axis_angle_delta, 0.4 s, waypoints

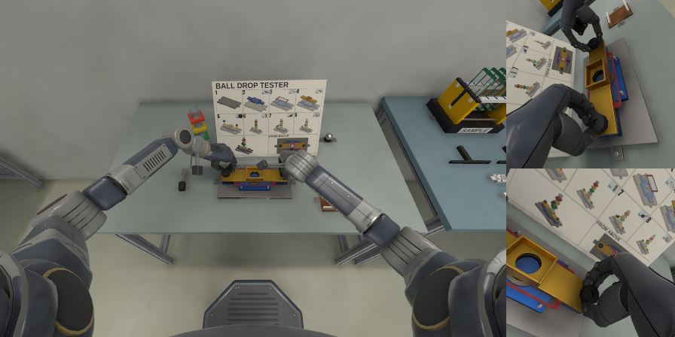R 533 -112 68, -1 1 -100, 100 -2 -1, 22, tips 10 28 124, 24 63 125, 6 66 125, -10 42 56, -22 42 51. L 543 105 70, 1 1 -100, -34 94 1, 8, tips 5 -39 120, 23 -66 126, 6 -58 123, -10 -43 56, -22 -41 51. Base. Head 0 56. Camera 107 1 734, 56 0 -83, 0 -100 0

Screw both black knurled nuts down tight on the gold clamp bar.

right position: 0.0 -0.2 0.0; rotation: -0.02 -0.02 -1.00 24.2; gripper: 0.8; thumb: 1.1 3.0 -1.1; index: -0.2 -1.2 -0.4; middle: -0.1 -1.3 -0.5; ring: 0.0 0.1 -0.1; little: 0.1 -0.1 0.1
left position: -0.7 -0.4 -0.1; rotation: -0.02 0.02 -1.00 25.1; gripper: 0.0; thumb: 1.1 -1.1 -0.3; index: 0.0 1.7 -0.5; middle: 0.0 0.5 -0.2; ring: 0.0 0.0 0.0; little: 0.1 0.1 0.1
base: 0.0 0.0 0.0
head: 0.3 -0.2
